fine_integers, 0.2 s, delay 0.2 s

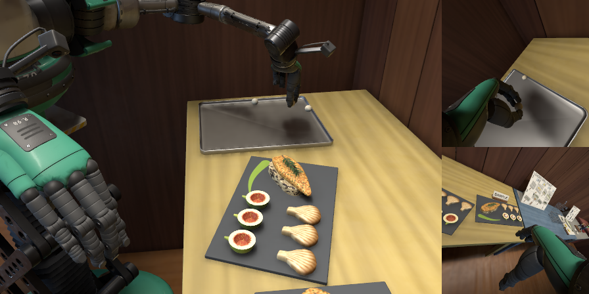R 465 -183 226, 0 0 -100, 100 0 0, 96, tips 15 -12 123, 21 106 124, 4 106 125, -13 107 122, -28 104 102. L 439 516 93, 0 1 -100, 24 -97 -1, 13, tips 15 -33 124, 24 -61 125, 6 -60 125, -10 -42 56, -22 -42 51. Base. Camera 773 -359 504, -47 72 -51, 85 52 -4
46534,-18251,22589,-22224,-22198,18,9600,1495,-1202,12307,2111,10563,12424,395,10632,12533,-1254,10667,12163,-2815,10435,10224,43939,51649,9267,-31132,-3780,-28,1266,1486,-3277,12407,2360,-6087,12541,602,-6000,12527,-1030,-4168,5650,-2165,-4176,5101,0,0,0

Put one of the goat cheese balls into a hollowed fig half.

46547,-18263,22601,-22221,-22199,6,9600,1492,-1200,12307,2113,10562,12425,393,10631,12533,-1256,10666,12164,-2816,10434,10224,46085,41217,9284,-31371,-450,3,21,1584,-4064,12205,2254,-5541,12371,603,-5694,12423,-1005,-4292,5569,-2106,-4161,5096,0,0,0
